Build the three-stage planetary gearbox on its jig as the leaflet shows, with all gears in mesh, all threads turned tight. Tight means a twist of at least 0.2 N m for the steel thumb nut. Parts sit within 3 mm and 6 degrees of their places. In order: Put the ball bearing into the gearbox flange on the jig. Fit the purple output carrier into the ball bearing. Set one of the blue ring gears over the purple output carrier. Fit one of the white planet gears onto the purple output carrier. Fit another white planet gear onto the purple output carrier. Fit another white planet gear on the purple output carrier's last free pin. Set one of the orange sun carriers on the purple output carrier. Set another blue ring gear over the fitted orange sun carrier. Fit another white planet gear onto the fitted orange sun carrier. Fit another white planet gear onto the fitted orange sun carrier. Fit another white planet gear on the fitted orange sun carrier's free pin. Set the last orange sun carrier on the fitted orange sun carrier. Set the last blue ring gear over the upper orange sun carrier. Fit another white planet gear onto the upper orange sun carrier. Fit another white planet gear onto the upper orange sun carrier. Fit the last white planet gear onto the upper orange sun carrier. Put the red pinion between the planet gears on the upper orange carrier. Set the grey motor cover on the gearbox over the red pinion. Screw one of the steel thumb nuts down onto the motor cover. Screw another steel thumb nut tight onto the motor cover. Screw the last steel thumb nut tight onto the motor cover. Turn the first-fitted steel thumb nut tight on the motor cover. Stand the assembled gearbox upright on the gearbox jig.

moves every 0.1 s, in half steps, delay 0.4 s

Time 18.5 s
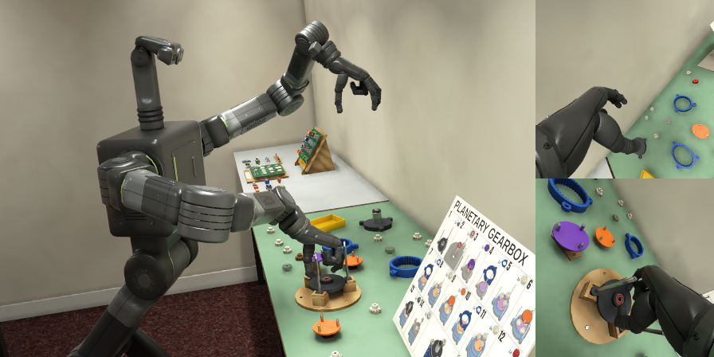C515 R521644562505598483592503540016t517525607i517568608m506544568r490541560l478541555e465575491 L555558629500600500402500520078t515499624i524406626m506406625r490460566l479461559e509550697

R521390473507526501500r500500502 L445604453499496501500
R539432448510528501500r500500502 L443604459499496501500
R552484425510530501500r500500502l501500501 L440604462500494500500
R548528410508530500500 L437604462
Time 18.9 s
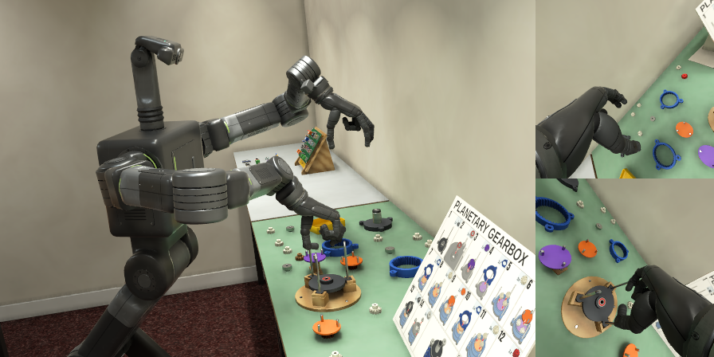C515 R521624561502599486596502529016t517525607i517569607m506544574r490541563l478540558e464566490 L547580618500600501401500517079t515500624i524406626m506406625r490460566l478461560e512559695

R533552402510530498500l501499501 L434604465500496500500
R506562401508528497500e448532464 L434604470500496500500e511552463
R485560403507524498500 L436604472500496500500e509552462
R473552413506520497500 L441602474500496500500
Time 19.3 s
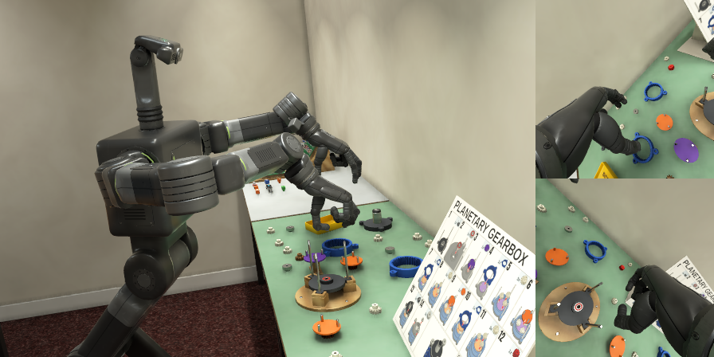C515 R530614550499600492600502509016t517525607i517569607m506544574r490541565l478540559e460560487 L535601609500600500401500514079t515500624i524406626m506406625r490460566l478461560e515568691

R472542428504514498500 L451596478
R478530448501510499500 L466582487
R484520468 L481564493
R491508486500502500500 L493540499
